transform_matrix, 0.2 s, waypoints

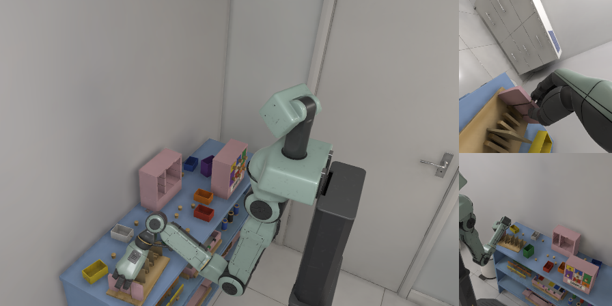R 525 123 89, 38 2 -93, -5 100 0, 6, tips 20 42 148, 31 68 150, 8 68 150, -14 49 74. Base. Camera -113 918 1375, 27 -77 -57, -92 -38 8
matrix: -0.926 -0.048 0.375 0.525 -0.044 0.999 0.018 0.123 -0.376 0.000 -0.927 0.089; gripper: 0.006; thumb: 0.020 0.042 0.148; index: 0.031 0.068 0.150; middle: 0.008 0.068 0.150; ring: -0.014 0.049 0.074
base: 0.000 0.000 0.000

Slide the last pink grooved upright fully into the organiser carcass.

matrix: -0.926 -0.048 0.376 0.525 -0.044 0.999 0.017 0.123 -0.376 0.000 -0.927 0.089; gripper: 0.000; thumb: 0.021 0.056 0.144; index: 0.030 0.061 0.148; middle: 0.007 0.062 0.147; ring: -0.014 0.049 0.072
